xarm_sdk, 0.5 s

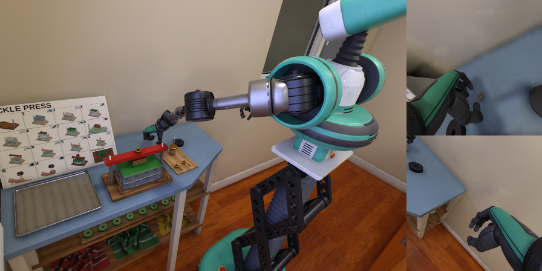R 446 -217 154, -1 0 -100, 98 18 0, 18, tips 15 30 125, 24 63 125, 6 63 126, -10 40 66, -21 39 60. L 612 291 27, -1 1 -100, -97 -26 1, 21, tips 17 -22 107, 17 -72 108, 6 -44 74, -10 -40 66, -21 -39 60. Base. Camera -253 808 718, 60 -61 -52, -63 -76 15
right.set_servo_cartesian([446.0, -217.3, 153.6, -179.7, -0.3, 100.6])
right.set_gripper_position(157)
right.move_thumb(14.8, 30.4, 124.6)
right.move_index(23.9, 63.2, 125.2)
right.move_middle(6.0, 63.0, 125.5)
right.move_ring(-9.9, 40.2, 65.9)
right.move_little(-21.1, 38.7, 59.9)
left.set_servo_cartesian([611.9, 291.5, 27.2, 179.7, 0.8, -75.2])
left.set_gripper_position(186)
left.move_thumb(16.8, -21.9, 106.9)
left.move_index(16.7, -71.7, 107.8)
left.move_middle(5.7, -43.9, 73.7)
left.move_ring(-9.6, -40.2, 65.9)
left.move_little(-21.1, -39.3, 59.9)
base.move(0.0, 0.0, 0.0)

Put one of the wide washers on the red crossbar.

right.set_gripper_position(158)
right.move_thumb(14.8, 29.8, 124.6)
right.move_middle(6.0, 63.6, 125.5)
right.move_ring(-9.9, 40.3, 65.7)
right.move_little(-20.8, 38.6, 60.0)
left.set_servo_cartesian([614.1, 289.9, 7.4, 179.7, 0.7, -75.2])
left.set_gripper_position(144)
left.move_thumb(16.8, -24.9, 105.9)
left.move_index(16.7, -69.2, 106.8)
left.move_middle(6.2, -43.9, 72.8)
left.move_ring(-9.6, -40.1, 64.4)
left.move_little(-21.1, -39.3, 57.9)
base.move(0.1, -0.2, 0.0)
